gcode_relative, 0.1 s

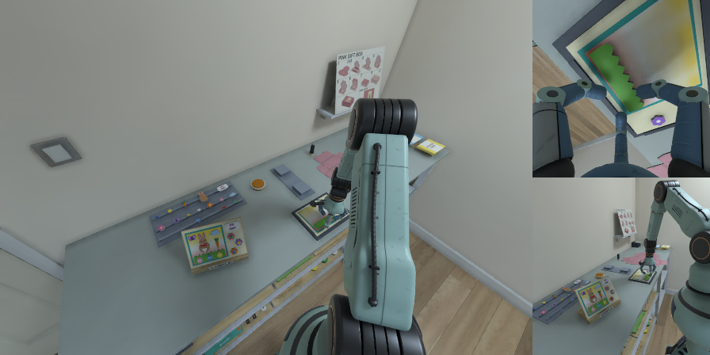R 312 -358 27, -1 0 -100, 49 -87 0, 45, tips 0 -30 132, 27 16 133, -26 15 133. Base. Camera 38 164 769, 60 -41 -68, -56 -83 0

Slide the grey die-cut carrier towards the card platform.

G91 G1 X0.0 Y0.0 Z9.9 A0.0 B0.0 C0.0 S45.4
